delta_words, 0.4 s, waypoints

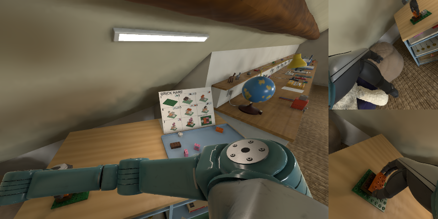R -409 507 249, -1 100 0, -27 0 96, 57, tips 15 9 125, 24 81 125, 6 81 125. L -501 374 -254, 0 100 0, 62 0 -78, 96, tips 15 12 123, 21 -106 124, 4 -106 125. Base. Head -55 30. Camera 567, 0 51 86, 100 0 0

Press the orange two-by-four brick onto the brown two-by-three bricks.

R down 8 away 2 close 15t502536493i499482497m499482496 L right 0 tipaway 0 B500500500
